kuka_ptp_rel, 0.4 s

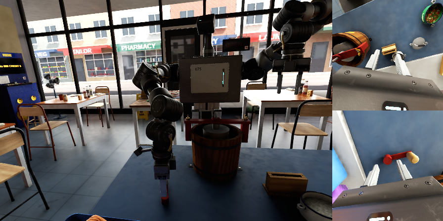R joints 94 7 -127 53 -61 24 43, 659 -193 68, 0 0 -100, -99 -13 0, 50. L joints 142 36 -122 121 -71 36 -43, 435 271 362, 0 0 -100, 53 85 0, 44. Torso joints 696. Base. Camera 1150 -84 482, -95 -17 -26, -16 99 -5

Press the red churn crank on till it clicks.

R: PTP_REL {A1 -4.68, A2 -1.43, A3 0.03, A4 -5.29, A5 1.31, A6 -0.97, A7 -2.28}
